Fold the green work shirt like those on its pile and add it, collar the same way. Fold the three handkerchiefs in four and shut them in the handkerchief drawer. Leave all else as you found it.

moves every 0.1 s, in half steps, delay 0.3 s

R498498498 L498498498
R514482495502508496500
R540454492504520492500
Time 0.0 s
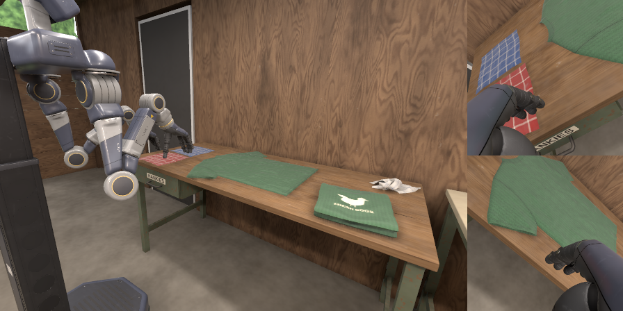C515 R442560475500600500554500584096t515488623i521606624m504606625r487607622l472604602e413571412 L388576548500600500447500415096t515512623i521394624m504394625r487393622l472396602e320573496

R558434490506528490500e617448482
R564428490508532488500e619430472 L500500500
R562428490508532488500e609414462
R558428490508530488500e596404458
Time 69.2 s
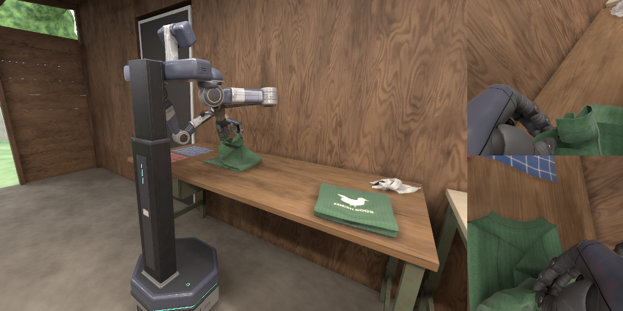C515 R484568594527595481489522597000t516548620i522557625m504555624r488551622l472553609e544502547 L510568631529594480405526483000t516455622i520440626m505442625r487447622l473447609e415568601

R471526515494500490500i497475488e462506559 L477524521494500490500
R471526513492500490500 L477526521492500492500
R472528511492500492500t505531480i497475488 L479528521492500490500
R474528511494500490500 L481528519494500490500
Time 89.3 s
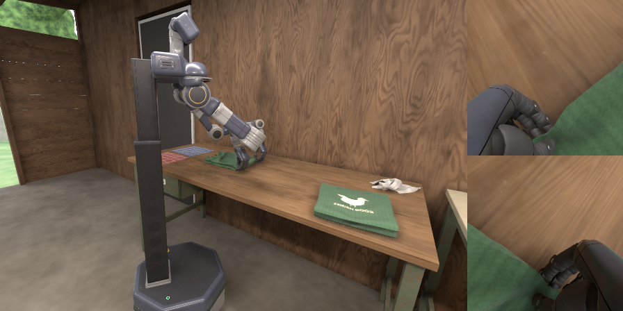C515 R513602570472589535581541459003t518543622i523561626m505561625r487557622l472557610e523544487 L542603613461590519429458556002t514456622i521439626m503439625r487445622l472443609e473557598

R494468504498500496500t501515494r500498500l500499500 L494466502498498496500
R492466504 L492464502498500496500
R490464504498500496500m500494498 L490464504498500496500
R490464504498500496500t500516493 L492462506498498496500
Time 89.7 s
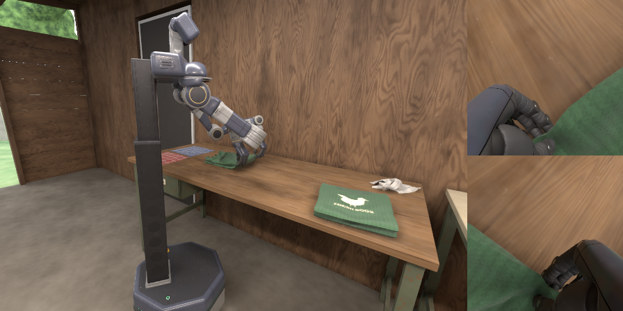C515 R513595570474590534582539459003t517543623i521561626m504561625r487556622l472557610e525541490 L541595613463592516427461556002t514456622i521439626m503439625r487445622l472443609e473557599

R490462504498500496500 L490462504496498498500
R490460506498500496500 L490460504496498496500
R490462504496500494500e505476526 L490460504498498496500
R490460504496500494500e505474526 L490460504496498496500
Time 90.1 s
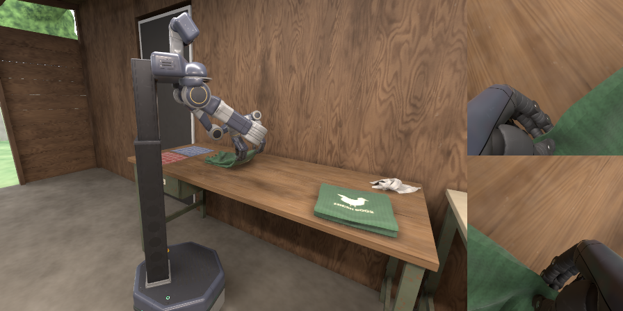C515 R511588571476592533583536458003t517542623i521561626m504561625r487556622l472556610e525539494 L540588614466593515426464556002t514456622i521439626m503439625r487445622l472443609e473557600

R490460504496500494500e503478524 L490460504496498494500
R492462502496500494500e503480522 L490460504496498494500i498527488
R492462502496500494500e503478520 L490460502496496494500
R492462500496500494500e507466520 L492460502496496494500r500501500l500501500
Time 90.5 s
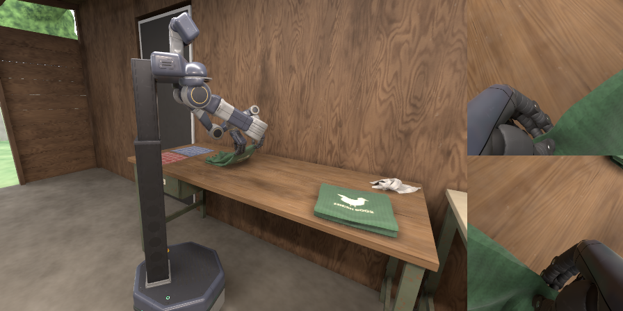C515 R509578573481594530585531457003t517543623i521561626m504561625r487556622l472556610e526534500 L538579616470595511423469556002t514456622i521439626m503439625r487445622l472443609e473556601

R492462500496498494500e511454520 L492462500496496494500t506465478m501513495
R494462500496498492500e511450520 L490462500496496494500
R494464498e509450518 L490464502496498494500
R496478498498500496500e506468510 L494478500m502513494
